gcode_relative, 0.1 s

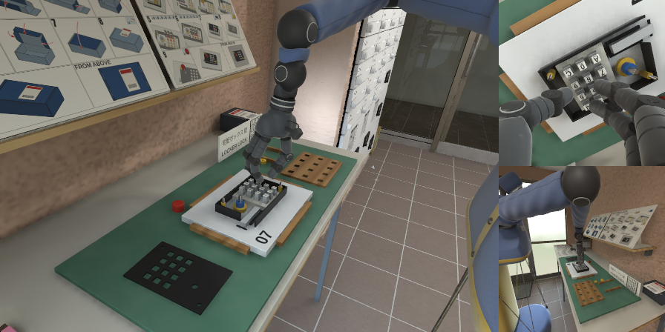R 610 -213 103, 10 11 -99, 50 86 14, 24, tips 0 -23 176, 15 25 179, -15 21 178. Base. Camera 290 493 522, 41 -79 -46, -87 -49 6

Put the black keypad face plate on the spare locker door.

G91 G1 X1.6 Y14.7 Z3.9 A-1.2 B0.0 C6.7 S66.8
M100 (thumb) 0.0 -8.1 0.1
M100 (index) 0.0 8.2 -0.2
M100 (middle) 0.0 8.6 0.0
